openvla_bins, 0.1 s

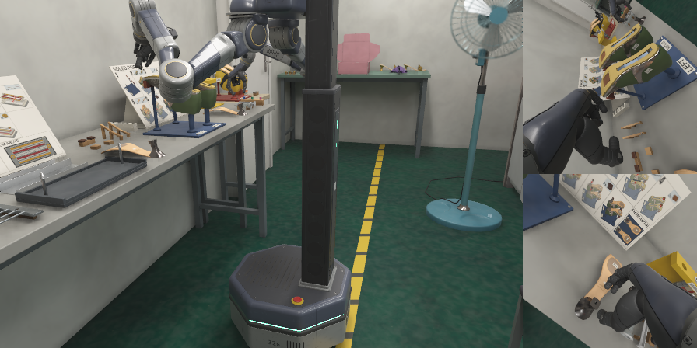R -114 -409 1949, 17 94 31, -97 9 24, 38, tips 15 20 124, 24 73 125, 6 73 125, -10 40 66, -21 39 60. L -414 -368 1373, -40 83 40, -11 39 -91, 30, tips 16 -16 107, 16 -78 108, 7 -44 74, -10 -40 66, -22 -39 59. Base. Camera 1203, -3 -95 -32

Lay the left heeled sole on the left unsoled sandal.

129 134 131 126 136 128 102 128 128 128 128 128 128 128 128 128 128 128 128 128 128 128 127 130 120 125 138 135 79 128 128 128 128 128 128 128 128 128 128 128 128 128 128 128 128 128 128
